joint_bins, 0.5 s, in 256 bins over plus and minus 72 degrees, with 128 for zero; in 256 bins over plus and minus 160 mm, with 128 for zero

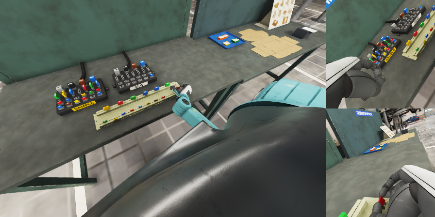R joints -10 14 -2 116 -46 -66 138, 436 -409 26, 85 -14 -50, -16 -99 0, 7, tips 18 31 106, 19 61 108, 6 45 63. L joints 78 93 -61 139 85 -63 25, 365 303 238, 0 0 -100, -91 42 0, 0, tips 33 -78 95, 29 -110 121, 6 -40 64. Torso joints 346. Base. Camera 111 -42 528, 43 -33 -84, -61 -80 0

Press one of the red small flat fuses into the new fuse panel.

127 128 128 130 128 127 127 0 128 128 128 128 128 128 128 128 128 128 128 128 128 128 128 128 0 128 128 128 128 128 128 128 128 128 128 128 128 128
